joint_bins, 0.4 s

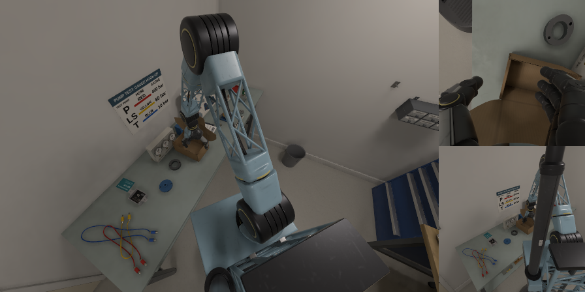R joints -7 39 3 115 -8 25 -34, 645 89 177, 2 -2 -100, 64 77 -1, 115, tips 0 -73 176, 30 65 178, 0 65 178, -30 65 178. Torso joints 694. Base. Camera 9 176 987, 56 -23 -80, -38 -93 0

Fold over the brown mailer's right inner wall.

128 143 118 125 136 115 146 144 128 137 128 128 117 128 128 117 128 128 117 128 128 128 128 128
